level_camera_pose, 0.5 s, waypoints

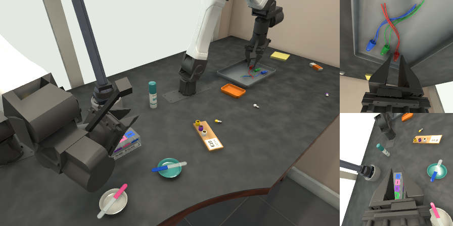R -89 300 383, 39 48 78, 75 32 -58, 23. L 371 420 900, 15 96 22, -84 0 55, 23. Camera 447, 0 61 79, 100 0 0
R478575346539548578575532442023 L593605475515596522416500555023

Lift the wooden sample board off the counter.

L588592457518597514439500579062
